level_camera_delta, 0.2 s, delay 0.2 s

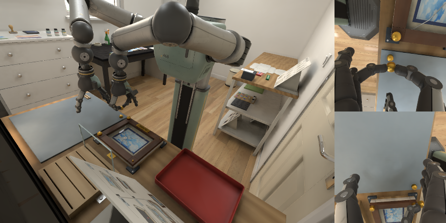R -317 415 631, 1 100 2, 60 -2 80, 126, tips 0 -75 145, 23 73 147, 0 73 146, -23 73 147. L -181 428 632, 0 100 0, -56 0 -83, 11, tips 0 17 128, 23 -78 145, 0 -12 131, -23 -78 145. Base. Camera 498, 6 56 83, 99 -11 0

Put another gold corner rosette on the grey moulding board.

R461500530501500500499t500501501i500500500m500500500r500500500 L468542526500506501489t500489493i500500500m500519488r500500500 B500500500
